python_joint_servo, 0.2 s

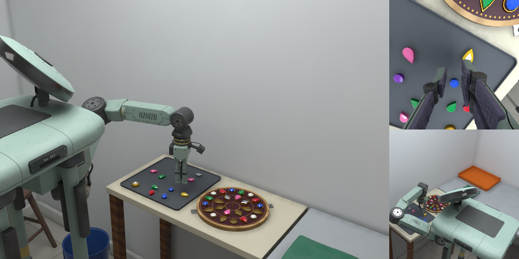R joints -31 108 77 115 68 93 -17, 589 -211 70, 0 -1 -100, -94 -34 0, 22. Torso joints 545. Base. Camera -656 -950 913, 80 44 -41, 49 -87 2
arm.servo_j([-0.548, 1.890, 1.349, 2.012, 1.192, 1.616, -0.291])
arm.gripper.move(0.022)
torso.move(0.545)
base.move(0.000, 0.000, 0.000)

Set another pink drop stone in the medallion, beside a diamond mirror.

arm.servo_j([-0.678, 1.871, 1.334, 2.023, 1.194, 1.639, -0.228])
